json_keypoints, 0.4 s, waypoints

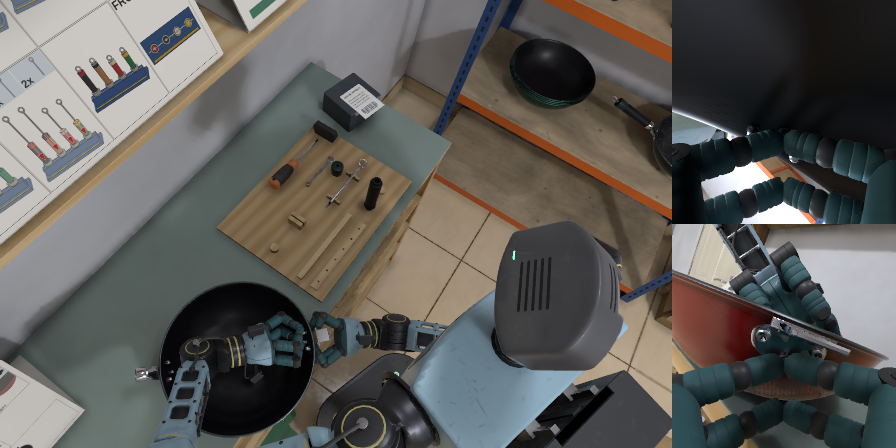R 298 178 51, 44 87 23, 78 -50 38, 0, tips 19 -7 109, 19 8 109, -19 6 111, -19 -7 112. L 299 170 85, -32 -93 -18, 82 -18 -55, 0, tips 19 7 109, 19 -7 109, -19 -5 109, -19 5 108. Base. Camera 105 348 1090, 32 -34 -88, -60 -80 9
{"right": {"points": [245.3, 73.9, 24.0, 290.5, 183.1, 47.3, 306.1, 173.2, 54.8], "thumb": [18.6, -7.3, 109.5], "index": [18.6, 7.9, 109.4], "middle": [-18.6, 6.0, 110.5], "ring": [-18.6, -6.8, 111.7]}, "left": {"points": [337.8, 281.6, 106.2, 307.0, 168.2, 79.5, 290.6, 171.9, 90.4], "thumb": [18.6, 6.7, 108.7], "index": [18.6, -7.1, 109.2], "middle": [-18.6, -5.4, 108.5], "ring": [-18.6, 5.2, 108.4]}, "base": [0.0, 0.0, 0.000]}

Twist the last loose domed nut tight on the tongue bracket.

{"right": {"points": [245.4, 74.6, 24.3, 290.3, 183.9, 47.4, 306.3, 173.8, 55.1], "thumb": [18.6, -3.3, 107.0], "index": [18.6, 1.3, 104.9], "middle": [-18.6, 3.7, 109.1], "ring": [-18.6, -4.7, 110.7]}, "left": {"points": [328.2, 284.6, 106.3, 287.8, 172.2, 90.6, 271.6, 181.0, 82.2], "thumb": [18.6, -1.2, 102.8], "index": [18.6, 6.0, 99.2], "middle": [-18.6, 5.6, 99.5], "ring": [-18.6, -5.9, 99.4]}, "base": [0.1, -0.1, 0.000]}
